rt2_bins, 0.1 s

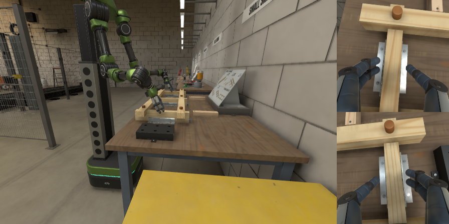R 534 -415 78, 47 0 -88, 0 -100 0, 56, tips 0 -38 145, 12 35 146, -12 36 146. L 538 421 74, 47 0 -88, 0 -100 0, 56, tips 0 37 146, 12 -35 146, -12 -36 147. Base. Camera 647 -1237 306, -8 95 -29, 100 9 1

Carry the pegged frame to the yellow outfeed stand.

0 128 127 125 128 128 128 142 128 128 128 128 128 128 128 128 128 128 128 125 128 128 128 142 128 128 128 128 128 128 128 128 128 128 128 128
